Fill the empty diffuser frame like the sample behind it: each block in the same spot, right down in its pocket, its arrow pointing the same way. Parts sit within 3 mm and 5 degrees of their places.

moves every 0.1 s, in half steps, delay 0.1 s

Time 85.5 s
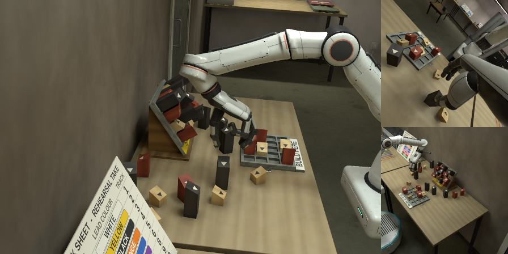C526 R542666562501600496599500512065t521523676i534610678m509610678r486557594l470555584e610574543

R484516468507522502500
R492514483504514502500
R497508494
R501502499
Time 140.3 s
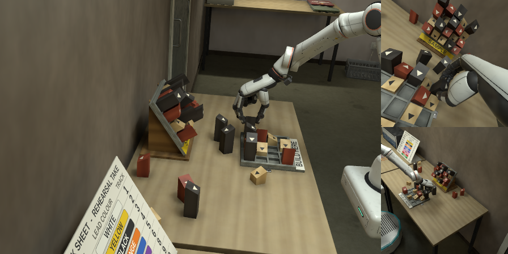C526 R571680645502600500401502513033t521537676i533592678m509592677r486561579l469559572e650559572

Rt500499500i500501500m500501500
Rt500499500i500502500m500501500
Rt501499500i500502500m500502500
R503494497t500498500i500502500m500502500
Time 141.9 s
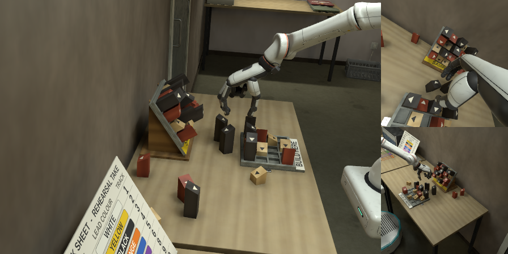C526 R553660614502600500403502525065t521523677i534609679m509610678r486557594l469556584e656550550

R447494407499510501500
R444496407499510501500
R443498406499510501500
R444500407500510503500
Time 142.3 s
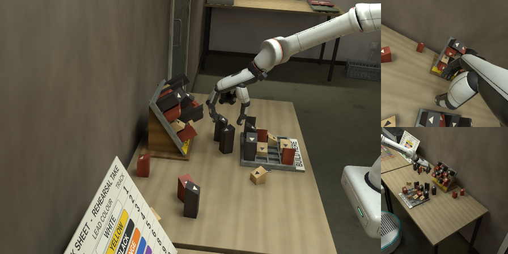C526 R541659593502600500405502533065t521523677i534609679m509610678r486557594l469555585e656549545

R445500409500510503500
R446502406499510501500
R443502406499510501500
R444504407499510501500
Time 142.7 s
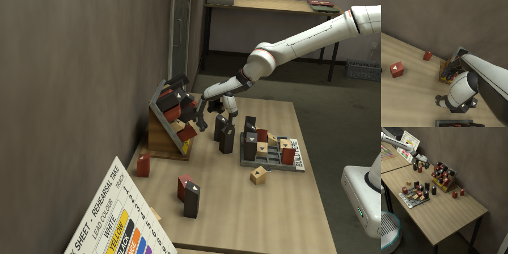C526 R529659573501600500408501540065t521523677i534609679m509610678r486557594l469555585e653550541

R445506409499510501500
R445508409499510501500
R445510409500510503500
R447512410500510503500
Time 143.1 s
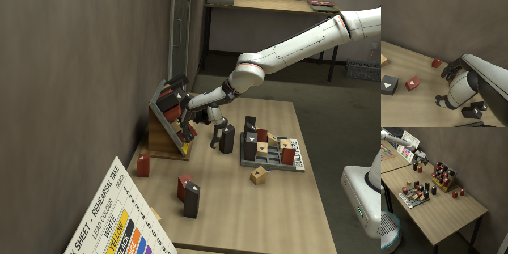C526 R517661553501600500412501547065t521523677i534609679m509610678r486557594l469555585e644552538

R445514409499510501500
R445514409500508500500
R447516410501508501500
R447520410500510503500
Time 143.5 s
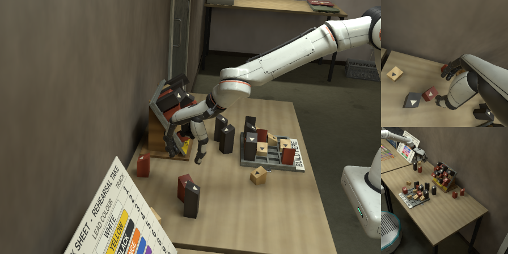C526 R506664535501600500415501553065t521523677i534609679m509610678r486557594l469555585e632558531

R448524412499510501500
R448528412499508501500
R449532416500508503500
R451538420500508503500
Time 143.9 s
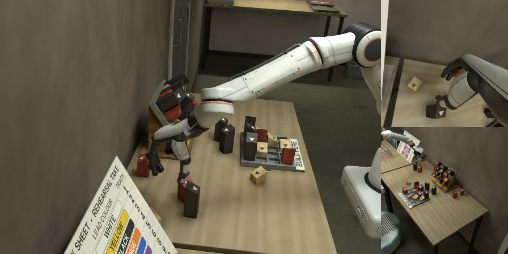C526 R493671513501600500420501559065t521523677i534609679m509610678r486557594l469555585e618567522

R456550426499508501500
R465558442499506501500
R480550467
R492534486
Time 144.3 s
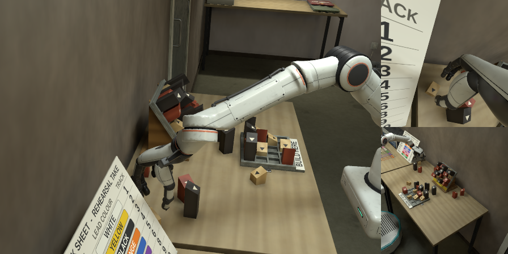C526 R485682498501600500423501564065t521523677i534609679m509610678r486557594l469555585e607581513

R499514499
hold
hold
R503498503
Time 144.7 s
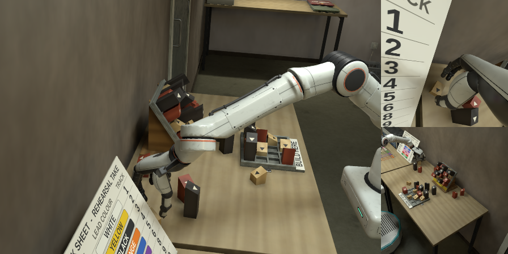C526 R484686497500600500423500564065t521523677i534609679m509610678r486557594l469555585e605584512

hold
R503498503500502500500
hold
hold
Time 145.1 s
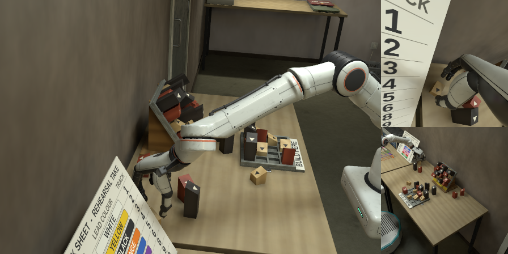C526 R484686497500600500423500564065t521523677i534609679m509610678r486557594l469555585e605584512

hold
R501498501
hold
R501498504
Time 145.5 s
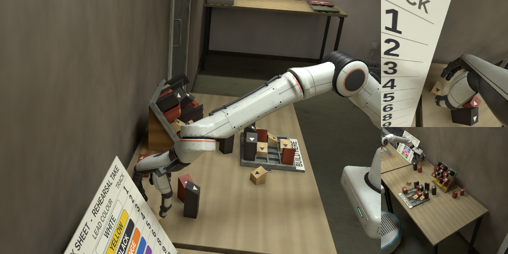C526 R484686497500600500423500564065t521523677i534609679m509610678r486557594l469555585e605584512

R501498504
hold
hold
R503510503t500505500i500494499m500495500
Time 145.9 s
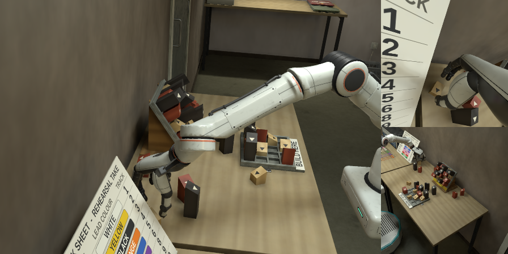C526 R484686497500600500423500564065t521523677i534609679m509610678r486557594l469555585e605584512

R501524504499498501500
R501540504t500505500i500494500m500495500
R501544504t500504500i500496500m500495500
R503538503t500504500i500496500
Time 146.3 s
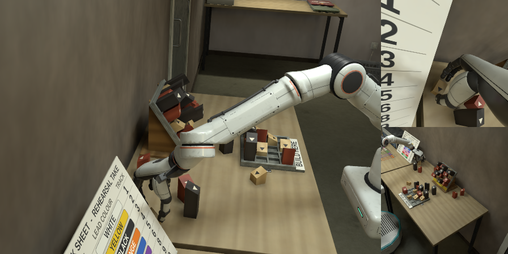C526 R484692498500600499423500564054t521528677i534603678m509604678r486557594l469555585e604586512

R501522501t500504500i500495500m500496500
R501508501t500504500i500495500m500496500
Rt500505500i500496500m500496500
R503498503501500501500t500505500i500495500m500496500
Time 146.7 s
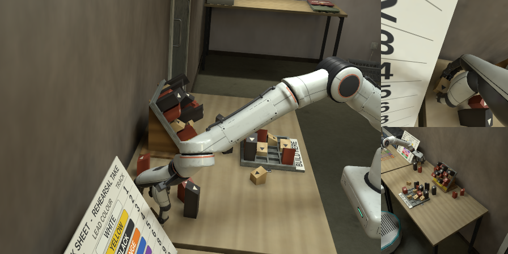C526 R484697498500600499423500564044t521533677i534597678m509599678r486557594l469555585e602588511

Rt500505500i500495500m500496500
Rt500505500i500495500m500496500
Rt500500499i500501500m500495500
Rt501508498i499496499m500498499r500500499l501500499
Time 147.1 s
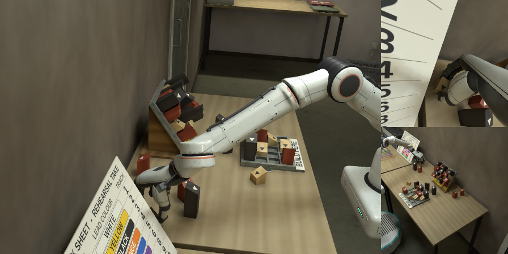C526 R484697498499600500423499564037t521536677i534594678m509595678r486557594l469555585e602588511

Rt502523494i498489497m500492497r500501496l501501497
R503494500t503536489i498483495m499486494r500500496l501501496
R501476501t504537487i498481494m499484493r500500496l501501496
R504452507t504537488i497480494m499483493r500500496l501501496
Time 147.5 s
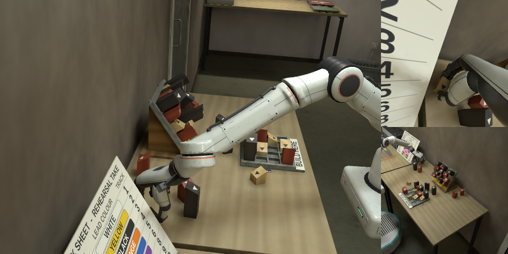C526 R484697498499600500423500564034t521539676i534593678m509594678r486557590l470556581e602588511

R512426522500498500500t504536488i497480494r500500496
R524412538500496500500r500501496l500501497
R533414556500492500500r500501496l500501497
R543426570499492499500
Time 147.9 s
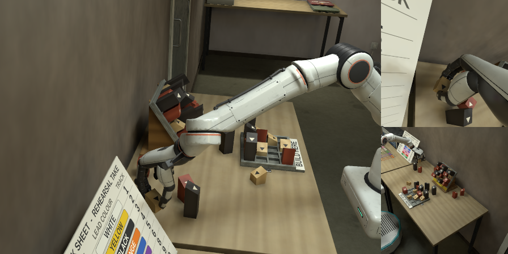C526 R487681503498600500421499562034t521539676i534593678m509594677r486558585l470557577e608579515

R549442580499492499500r499501496l500501497
R553448584499490499500
R558456586501490499500
R560462586501490499500r500502498l500501498
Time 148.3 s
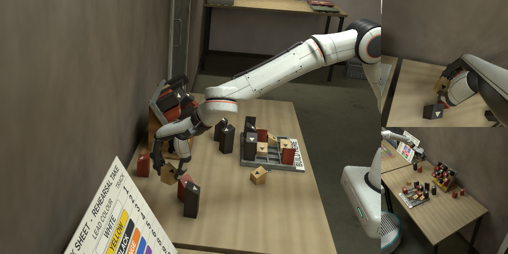C526 R497669520499600499417499556034t521539676i534593678m509594677r486558581l469559574e621565524

R565470585500490497500
R566474583499490499500
R569478583500490500500
R570480582501490499500
